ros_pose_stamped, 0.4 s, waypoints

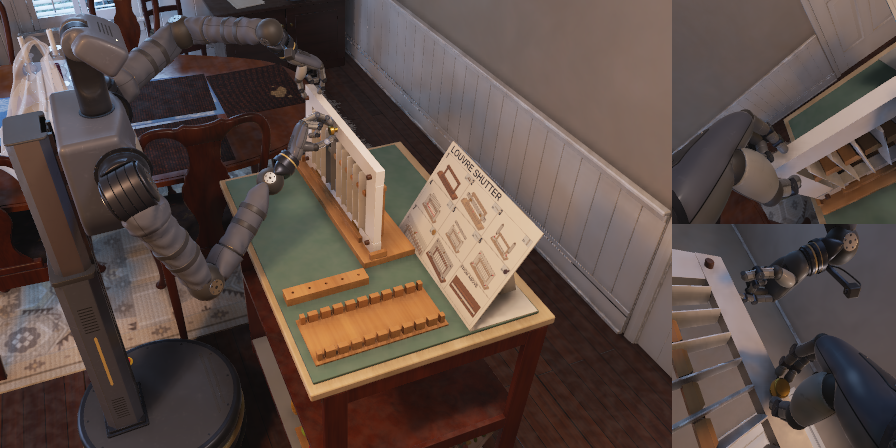R 619 -15 289, 100 -1 -5, 4 59 81, 25, tips 14 27 124, 24 67 125, 6 67 125, -10 42 56, -22 42 51. L 638 164 319, 3 0 -100, -100 0 -3, 18, tips 15 -23 124, 15 -70 125, 6 -43 75, -10 -40 66, -21 -39 59. Base. Camera 47 -1435 1191, 30 72 -63, 92 -39 -1
right_pose: {position: {x: 0.6189, y: -0.0146, z: 0.2887}, orientation: {x: 0.332, y: 0.642, z: 0.310, w: 0.617}}
right_gripper: {position: 0.0253}
right_thumb: {thumb_x: 0.0137, thumb_y: 0.0267, thumb_z: 0.1239}
right_index: {index_x: 0.0236, index_y: 0.0670, index_z: 0.1248}
right_middle: {middle_x: 0.0059, middle_y: 0.0670, middle_z: 0.1246}
right_ring: {ring_x: -0.0102, ring_y: 0.0416, ring_z: 0.0563}
right_little: {little_x: -0.0219, little_y: 0.0415, little_z: 0.0512}
left_pose: {position: {x: 0.6382, y: 0.1635, z: 0.3188}, orientation: {x: -0.709, y: 0.706, z: -0.009, w: 0.009}}
left_gripper: {position: 0.0184}
left_thumb: {thumb_x: 0.0152, thumb_y: -0.0233, thumb_z: 0.1244}
left_index: {index_x: 0.0153, index_y: -0.0699, index_z: 0.1253}
left_middle: {middle_x: 0.0061, middle_y: -0.0435, middle_z: 0.0745}
left_ring: {ring_x: -0.0100, ring_y: -0.0403, ring_z: 0.0659}
left_little: {little_x: -0.0215, little_y: -0.0391, little_z: 0.0594}
base: {forward: 0.0000, left: 0.0000, turn_left: 0.000}

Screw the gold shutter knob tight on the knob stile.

right_pose: {position: {x: 0.6207, y: -0.0141, z: 0.2891}, orientation: {x: 0.147, y: 0.707, z: 0.130, w: 0.679}}
right_thumb: {thumb_x: 0.0145, thumb_y: 0.0260, thumb_z: 0.1239}
right_index: {index_x: 0.0236, index_y: 0.0677, index_z: 0.1248}
right_middle: {middle_x: 0.0058, middle_y: 0.0667, middle_z: 0.1246}
right_ring: {ring_x: -0.0102, ring_y: 0.0420, ring_z: 0.0562}
right_little: {little_x: -0.0211, little_y: 0.0407, little_z: 0.0518}
left_pose: {position: {x: 0.6386, y: 0.1637, z: 0.3089}, orientation: {x: -0.708, y: 0.706, z: 0.001, w: 0.002}}
left_gripper: {position: 0.0196}
left_thumb: {thumb_x: 0.0153, thumb_y: -0.0236, thumb_z: 0.1248}
left_index: {index_x: 0.0154, index_y: -0.0711, index_z: 0.1258}
left_middle: {middle_x: 0.0061, middle_y: -0.0436, middle_z: 0.0739}
left_ring: {ring_x: -0.0100, ring_y: -0.0403, ring_z: 0.0660}
left_little: {little_x: -0.0212, little_y: -0.0391, little_z: 0.0595}
